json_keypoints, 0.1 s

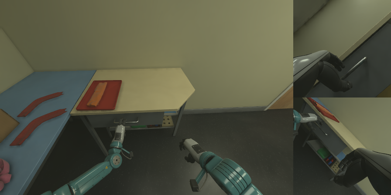R 375 -178 802, 17 4 -99, 96 21 17, 26, tips 15 26 124, 21 67 125, 4 67 126. L 582 146 726, 86 -2 -51, -51 2 -86, 45, tips 15 -17 125, 21 -77 125, 4 -77 125. Base. Head 0 41. Camera 169 0 1327, 75 0 -66, 0 -100 0
{"right": {"points": [355.0, -182.9, 920.1, 352.7, -182.8, 798.0, 397.0, -173.1, 805.8], "thumb": [15.2, 26.3, 124.3], "index": [21.3, 67.2, 125.5], "middle": [3.8, 67.5, 125.7]}, "left": {"points": [478.4, 148.6, 787.3, 565.2, 146.1, 698.3, 598.2, 145.1, 754.3], "thumb": [15.2, -17.1, 124.7], "index": [21.2, -76.9, 125.0], "middle": [4.1, -77.1, 125.4]}, "base": [0.0, 0.0, 0.000], "head": [0.000, 0.720]}

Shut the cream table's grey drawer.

{"right": {"points": [355.2, -182.9, 920.4, 352.9, -182.8, 798.3, 397.1, -173.2, 806.1], "thumb": [15.1, 25.7, 124.6], "index": [21.3, 67.0, 125.4], "middle": [3.9, 67.4, 125.7]}, "left": {"points": [463.1, 150.9, 788.5, 549.9, 147.2, 699.6, 582.8, 145.7, 755.7], "thumb": [15.4, -17.2, 124.8], "index": [21.1, -77.1, 125.0]}}
